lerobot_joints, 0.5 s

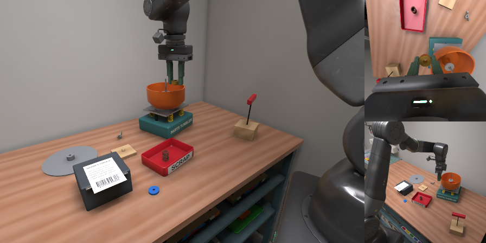R joints 16 41 69 0 70 -111, 589 -216 242, -1 0 -100, 99 10 -1, 30. Torso joints 504. Base. Camera 183 348 402, 50 -76 -42, -83 -56 0
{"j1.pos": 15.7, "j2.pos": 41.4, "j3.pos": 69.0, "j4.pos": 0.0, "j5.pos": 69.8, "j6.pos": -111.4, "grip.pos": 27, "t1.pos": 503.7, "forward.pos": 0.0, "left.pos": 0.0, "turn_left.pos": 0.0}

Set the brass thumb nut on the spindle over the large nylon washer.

{"j1.pos": 18.9, "j2.pos": 55.3, "j3.pos": 41.3, "j4.pos": -0.2, "j5.pos": 83.1, "j6.pos": -161.2, "grip.pos": 0, "t1.pos": 503.7, "forward.pos": -0.1, "left.pos": -0.1, "turn_left.pos": 0.0}
